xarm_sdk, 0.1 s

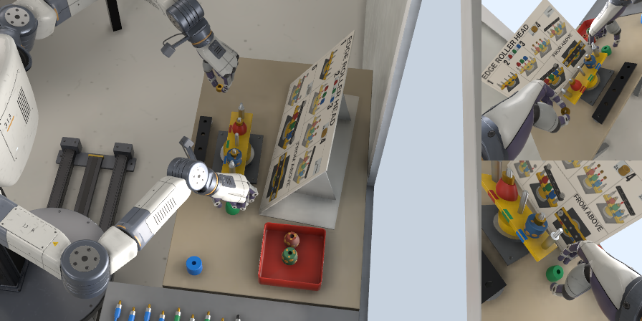R 633 -33 40, 0 0 -100, 92 39 0, 50, tips 15 14 124, 24 79 125, 6 79 125, -10 40 66, -21 39 60. L 565 244 137, 0 0 -100, -90 43 0, 5, tips 15 -32 124, 16 -60 126, 6 -45 62, -10 -43 56, -22 -42 51. Base. Camera 798 -1005 1768, -8 53 -84, 99 13 -1
right.set_servo_cartesian([633.0, -32.9, 40.0, -179.8, 0.0, 112.7])
right.set_gripper_position(442)
right.move_thumb(15.1, 14.2, 124.0)
right.move_index(23.8, 79.0, 125.0)
right.move_middle(5.9, 79.3, 124.7)
right.move_ring(-10.1, 40.3, 66.3)
right.move_little(-21.1, 39.3, 59.5)
left.set_servo_cartesian([565.1, 244.0, 137.3, -179.9, -0.1, -115.8])
left.set_gripper_position(48)
left.move_thumb(14.6, -32.2, 124.1)
left.move_index(16.2, -60.1, 125.7)
left.move_middle(6.4, -45.1, 62.5)
left.move_ring(-10.1, -43.3, 55.6)
left.move_little(-22.1, -41.9, 51.1)
base.move(0.0, 0.0, 0.0)

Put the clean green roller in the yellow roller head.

right.set_servo_cartesian([633.0, -32.9, 22.0, -179.9, 0.0, 112.7])
right.set_gripper_position(447)
right.move_thumb(15.3, 13.8, 124.0)
right.move_index(23.7, 79.3, 125.0)
right.move_middle(5.9, 79.4, 124.5)
right.move_ring(-10.2, 40.5, 66.3)
right.move_little(-20.7, 39.3, 59.6)
left.set_servo_cartesian([565.2, 244.0, 137.3, -180.0, -0.1, -115.8])
left.set_gripper_position(0)
left.move_thumb(16.2, -41.1, 121.7)
left.move_index(17.0, -51.0, 122.6)
left.move_middle(6.4, -45.2, 62.5)
left.move_ring(-10.4, -42.7, 55.6)
left.move_little(-21.7, -41.9, 51.3)
